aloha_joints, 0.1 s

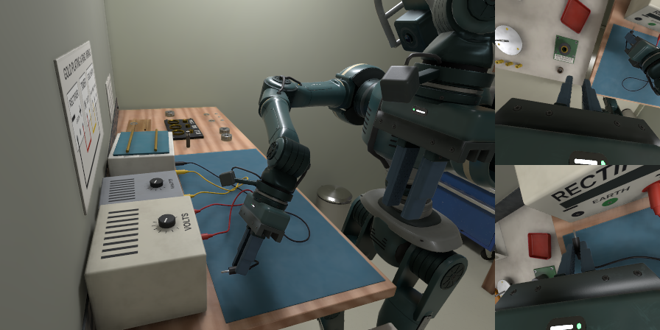R joints 94 -10 -102 65 -106 62 -91, 549 165 64, 46 20 -87, -6 -96 -26, 12. L joints 138 63 -112 101 -69 103 -143, 417 339 275, 9 0 -100, 0 -100 0, 20. Torso joints 487. Base. Camera 702 568 453, -33 -85 -41, -94 34 5
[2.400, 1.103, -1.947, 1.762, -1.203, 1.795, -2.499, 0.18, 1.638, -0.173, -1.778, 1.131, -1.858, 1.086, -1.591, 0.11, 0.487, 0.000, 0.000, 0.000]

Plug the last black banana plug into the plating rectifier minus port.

[2.400, 1.104, -1.947, 1.763, -1.203, 1.794, -2.499, 0.18, 1.613, -0.178, -1.784, 1.080, -1.860, 1.050, -1.644, 0.00, 0.487, 0.000, 0.000, 0.000]
